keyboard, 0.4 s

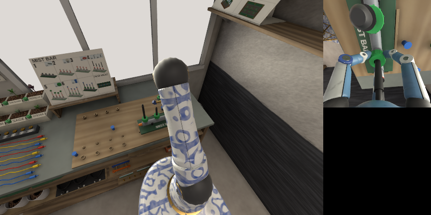R 43 663 541, 0 100 1, 28 -1 96, 32, tips 0 -23 146, 21 11 147, -21 13 146. Base. Camera 1515, 0 75 66, 100 0 0

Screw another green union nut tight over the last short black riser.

> e24 x15 thumb 0 -2 1 index 3 3 2 middle -3 1 3
